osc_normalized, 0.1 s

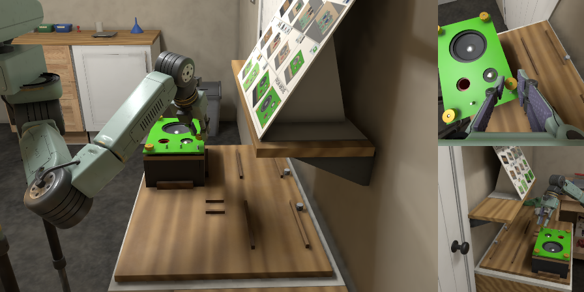R 646 25 183, 19 51 -84, 94 -34 1, 25. Base. Camera 680 -913 590, 2 90 -44, 100 -2 0

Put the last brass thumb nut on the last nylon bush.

[-0.015, -0.043, -0.007, 0.000, 0.000, 0.000, 0.99, 0.000, 0.000, 0.000]
